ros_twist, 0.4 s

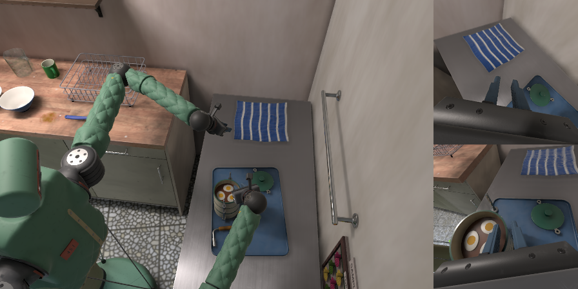R 653 441 157, -41 65 -64, 84 54 0, 24. L 540 690 251, 44 55 -71, 78 -63 0, 24. Camera 756 -317 1427, -16 60 -78, 97 24 -2

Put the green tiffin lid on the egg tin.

right_twist: {linear: {x: 0.080, y: 0.020, z: 0.063}, angular: {x: 0.00, y: 0.00, z: -0.17}}
right_gripper: {position: 0.047}
left_twist: {linear: {x: -0.001, y: 0.000, z: 0.001}, angular: {x: 0.00, y: 0.00, z: 0.00}}
left_gripper: {position: 0.024}
